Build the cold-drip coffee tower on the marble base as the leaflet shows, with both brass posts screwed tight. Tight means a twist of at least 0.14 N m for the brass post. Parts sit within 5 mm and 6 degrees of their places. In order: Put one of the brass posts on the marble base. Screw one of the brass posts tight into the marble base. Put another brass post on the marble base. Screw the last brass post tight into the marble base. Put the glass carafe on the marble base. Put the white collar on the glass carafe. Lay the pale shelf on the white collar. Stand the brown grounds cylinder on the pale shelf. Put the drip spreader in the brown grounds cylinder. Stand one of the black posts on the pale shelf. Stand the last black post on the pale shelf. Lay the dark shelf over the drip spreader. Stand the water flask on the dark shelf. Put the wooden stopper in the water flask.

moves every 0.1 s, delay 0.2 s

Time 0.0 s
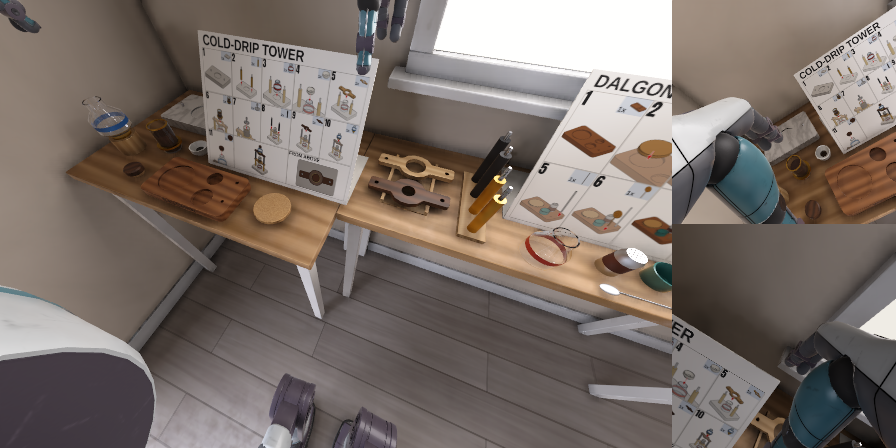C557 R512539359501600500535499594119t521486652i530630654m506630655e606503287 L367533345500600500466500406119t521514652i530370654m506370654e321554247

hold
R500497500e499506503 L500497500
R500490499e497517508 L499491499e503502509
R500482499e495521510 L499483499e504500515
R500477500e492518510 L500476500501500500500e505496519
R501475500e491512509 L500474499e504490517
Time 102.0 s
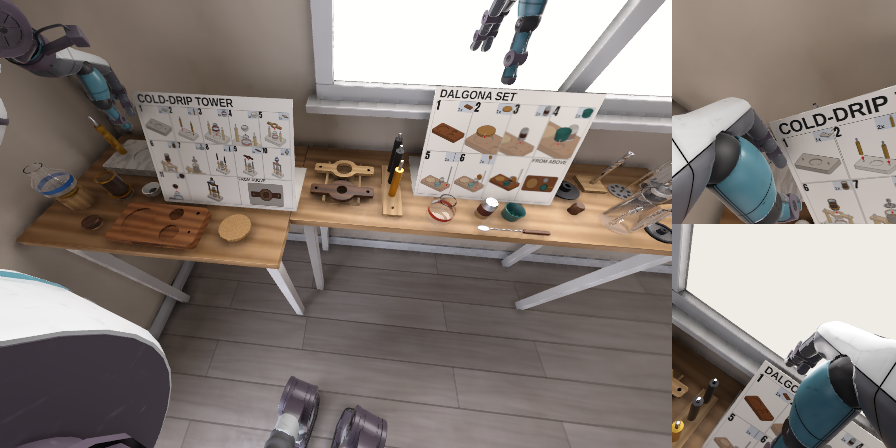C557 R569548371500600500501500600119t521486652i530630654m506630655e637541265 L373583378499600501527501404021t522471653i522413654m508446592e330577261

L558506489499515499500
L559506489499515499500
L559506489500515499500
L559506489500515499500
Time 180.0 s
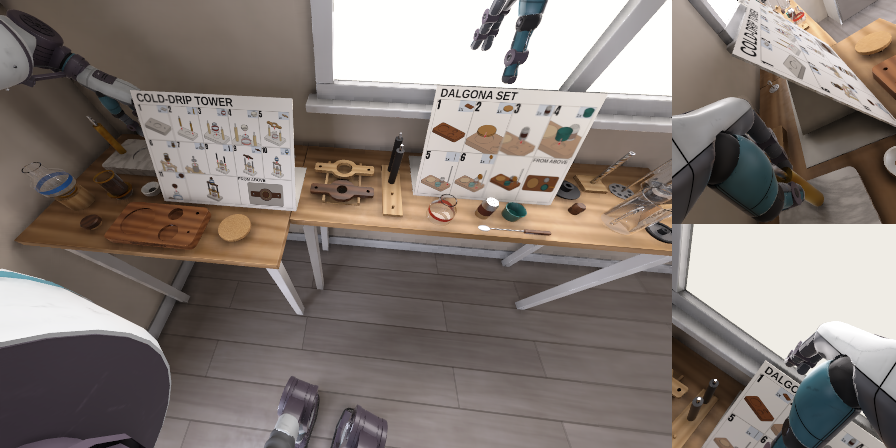C557 R569548371500600500501500600119t521486652i530630654m506630655e637541265 L346611408500600502400500495007t530462653i527426655m509444579e346528307

L500499499500500500500
Lt498471490
hold
L501499499t497472490
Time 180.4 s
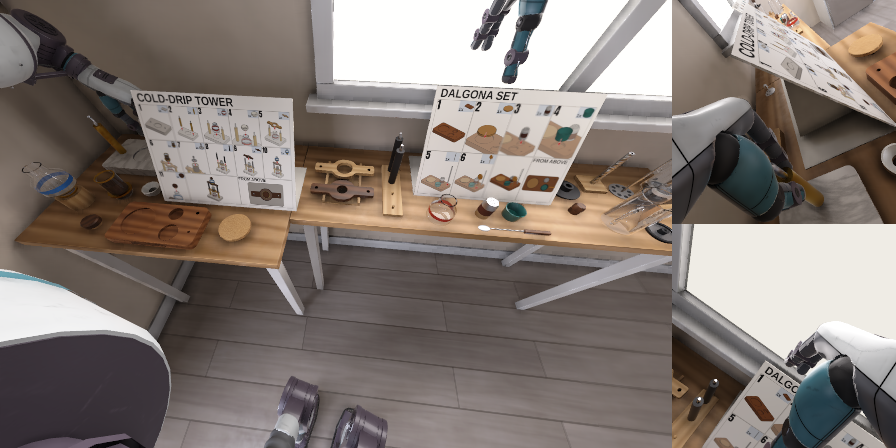C557 R569547371500600500501500600119t521486652i530630654m506630655e637541265 L345611408501600502400501495007t530462653i527426655m509444579e346528308

hold
L500500500500500500500t496471490
hold
hold
hold
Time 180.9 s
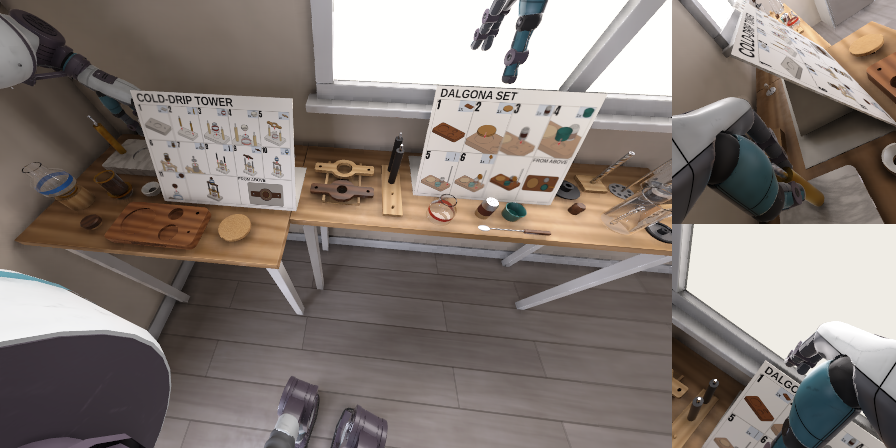C557 R569547371500600500501500600119t521486652i530630654m506630655e637541265 L345611408501600503400501495007t530462653i527426655m509444579e346528308

L501500498498494501500t497481494i501518493
L501500496497486501500t499496499i500504499
L500500496498472500500t501500500i500499500e472511463
L498499497500461500500t502500500e463523446
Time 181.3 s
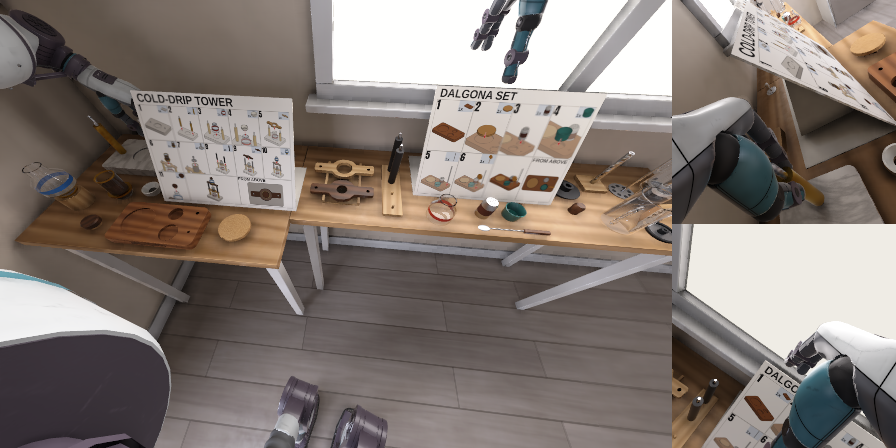C557 R569548371500600500501500600119t521486652i530630654m506630655e637541265 L346611407499600501401500486008t528463654i526426655m509444579e344528305

L498499497501457500500t503499500i501499500
L499499498501459499500t501500500i500499500
L499500500501461499500t501504500i500497500
L499500501501462500500t497506499i498492499m500501505
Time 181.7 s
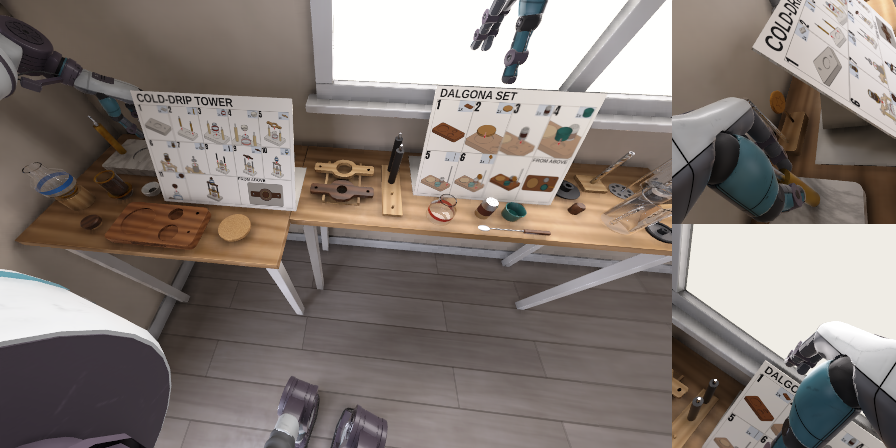C557 R569547371500600500501500600119t521486652i530630654m506630655e637541266 L346611407499600499419499442010t530464654i527423655m509444579e331538285

L500500500502463500500t495504499i497492499m500500507
L500500499502464500500t493502500i496495500m500500507
L499500499502464500500i498499500m500500507
L499500500501464500500t497500500i499501500m500501506
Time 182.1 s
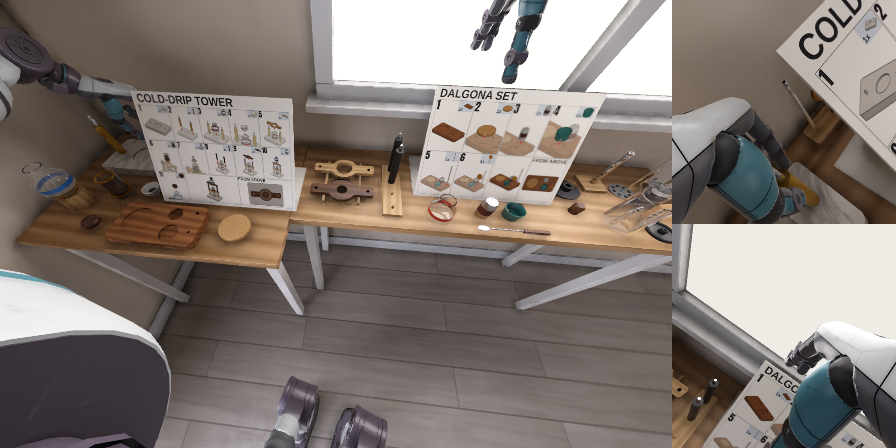C557 R569548371500600500501500600119t521486652i530630654m506630655e637541265 L346611407500600499459499409018t526468653i525415655m509445584e327549272

L499500500501464501500t498499500m500500503e499510493
L500501500501462501500m500500503
L500500500501461501500
L500501499500459501500
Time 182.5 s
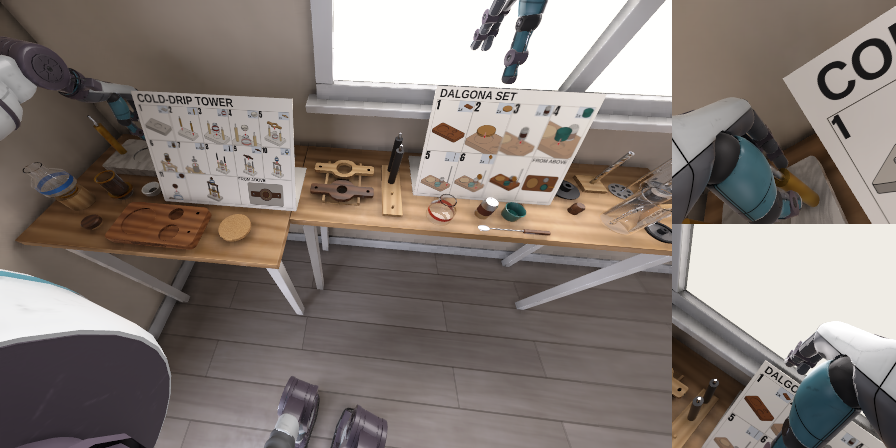C557 R569548371500600500501500600119t521486652i530630654m506630655e637541265 L345611407501600500509500400018t522468653i523415655m509445590e326553269

L500500500500457501500m500500501
L500500500500457501500
L500500501500470501500
hold
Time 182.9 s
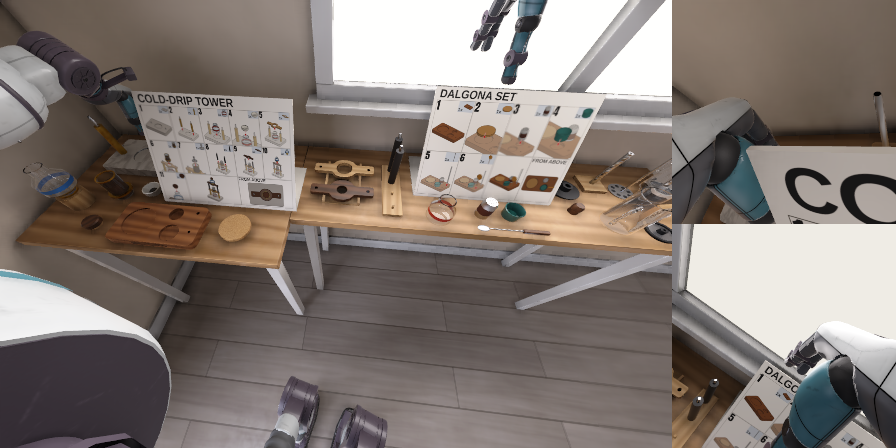C557 R569548371500600500501500600119t521486652i530630654m506630655e637541265 L346611407501600501568500426017t522468653i523416655m509445592e328546276

L499500499499497501500
Lm500501501
L499500500
Lt500498500
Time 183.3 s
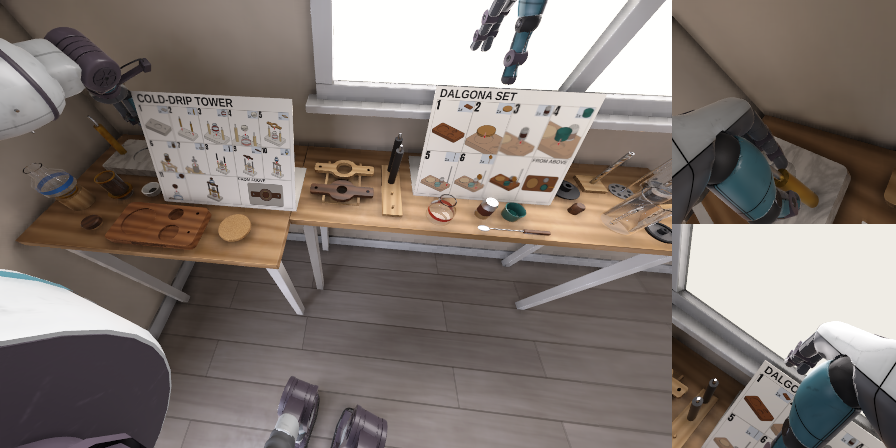C557 R569548371500600500501500600119t521486652i530630654m506630655e637541265 L346611407500600501576500435017t522468653i523416655m509445593e329543280

Lt500495500i500504500
Lt500495500
Lt500495500i500504500
Lt499495500i500504500
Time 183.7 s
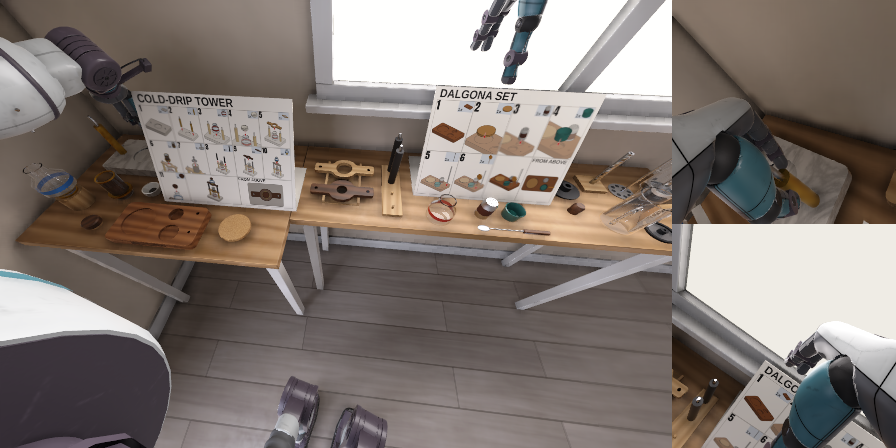C557 R569548371500600500501500600119t521486652i530630654m506630655e637541265 L345611407500600500576500435013t522465653i523417655m509446593e329543280

Lt499500500i500504500
Li501505500
Li501505500
Lt501489497i501507498m500500498
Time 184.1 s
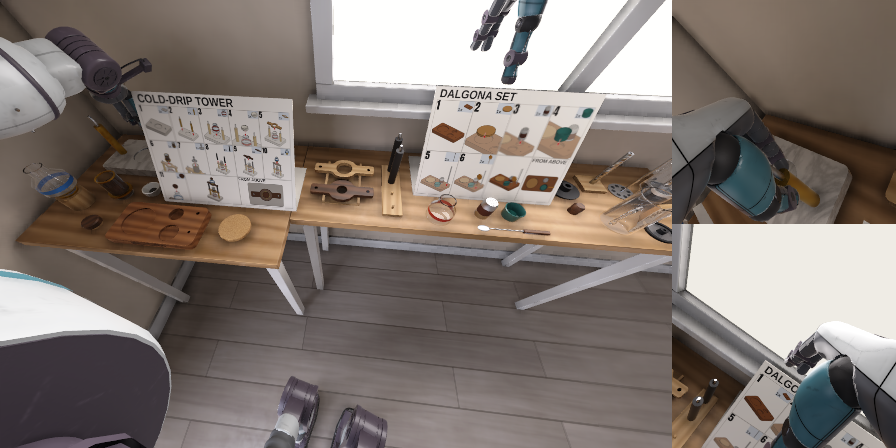C557 R569548371500600500501500600119t521486652i530630654m506630655e637541265 L345611407500600500576500435009t521463654i523422655m509446593e329543280

Lt502477493i502516494m500500496
Lt503468489i504525490
L500500500500506500500t503470490m500500496
L500500500500513500500m500500496
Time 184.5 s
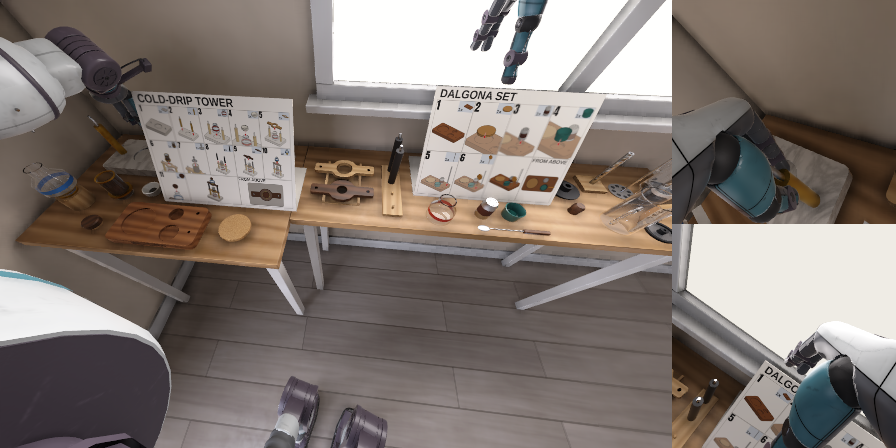C557 R569548371500600500501500600119t521486652i530630654m506630655e637541265 L345611407500600500576500435006t521461653i524424654m509446591e329543280

L499500500500521500500t503472490m500500496
L499500501501525500500i505525490m500500496
L500500501501522500500
L500500501501515500500t499472490m500500496
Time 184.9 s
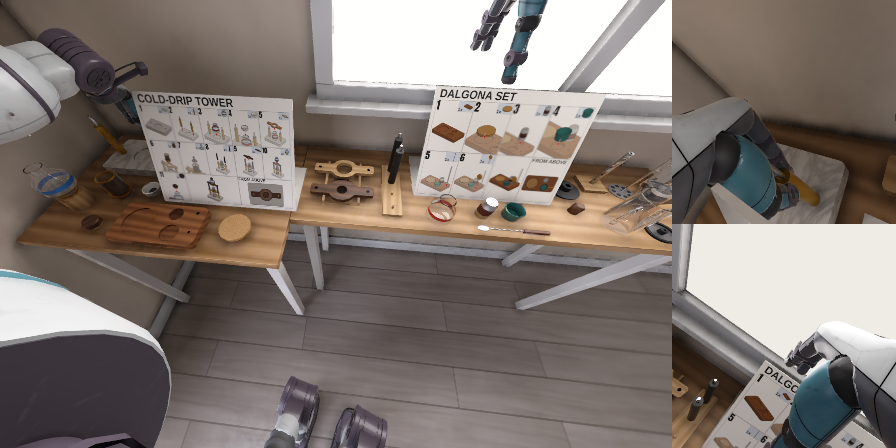C557 R569548371500600500501500600119t521486652i530630654m506630655e637541265 L345611406500600500561500420005t524460653i524424655m509446586e327549274

L500500502500511500500
L500500501500499500500m500500496
L500501500
Li502525490m500499498
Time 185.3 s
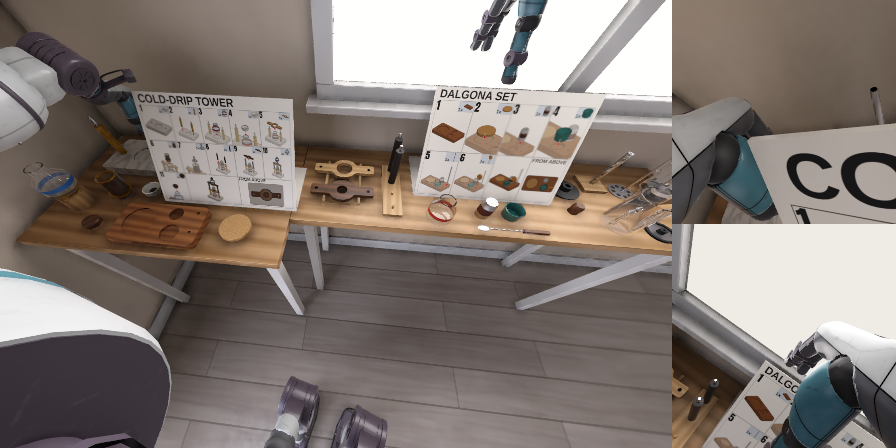C557 R569548371500600500501500600119t521486652i530630654m506630655e637541265 L345611407499600500544500410005t525460653i526424655m509446582e327551272

hold
hold
L499500500500507500500
L498500500500514499500
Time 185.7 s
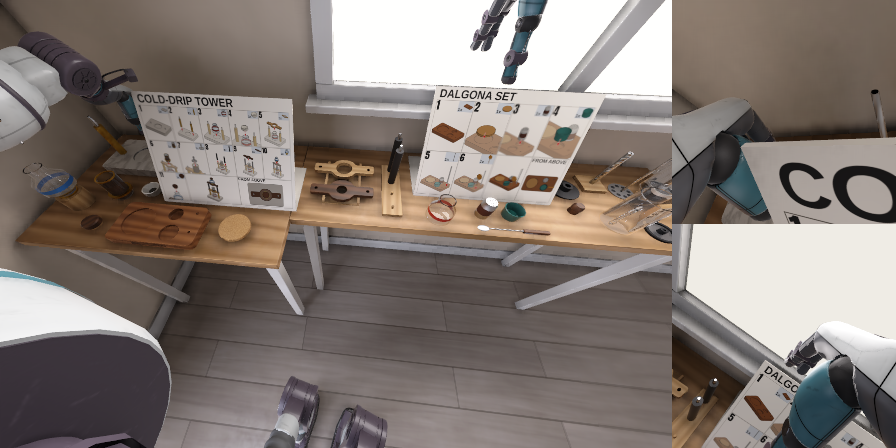C557 R569548371500600500501500600119t521486652i530630654m506630655e637541265 L345611407499600500548501412006t523460653i524424654m509445579e327551272

L498501500500520499500
L498501500500523499500
L499500501500520500500
L500500500500495500500t495473490i505526490m500499499
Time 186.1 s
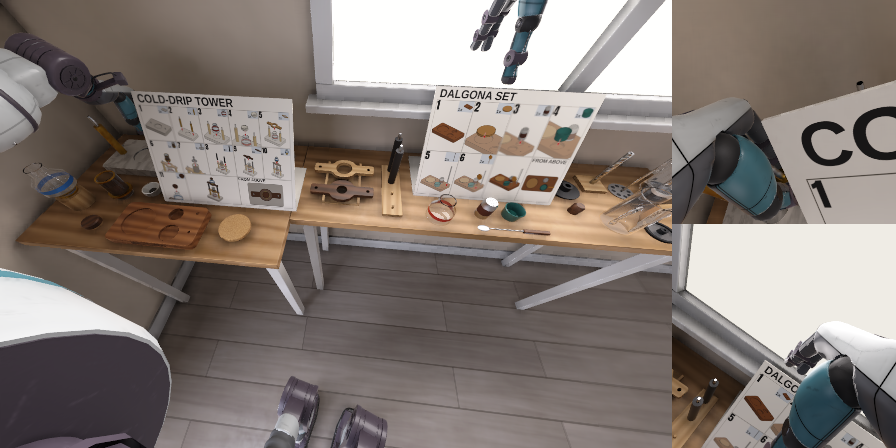C557 R569548371500600500501500600119t521486652i530630654m506630655e637541265 L345611407500600500525500403005t527460653i524424654m509445579e326554269

hold
hold
Lt494473490
hold
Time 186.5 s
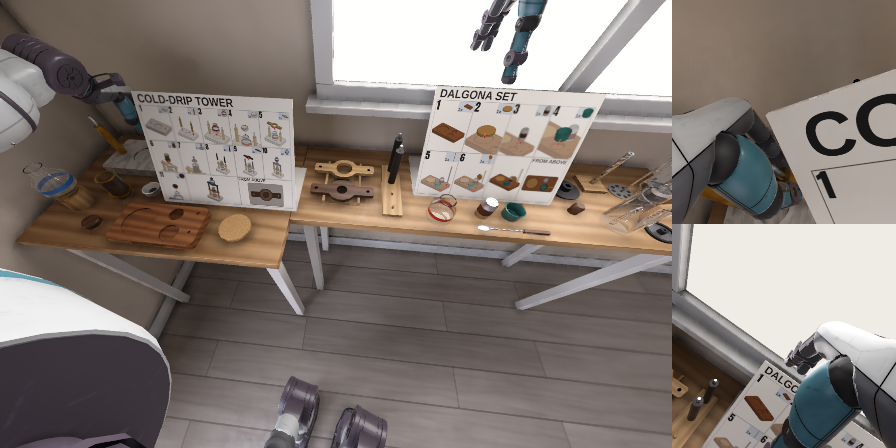C557 R569548371500600500501500600119t521486652i530630654m506630655e636541265 L345611406500600500530500405006t527460653i525424655m509444578e326554269

Rt500502501i500498501m500498500 Lt496481493i502519493
Rt500505501i500495501m500494500 Lt498494499i500506499
Rt500508501i500492501m500491500 Lt500501500i500499500
Rt500510501i500490500m500490500
Rt500511500i500490500m500489500
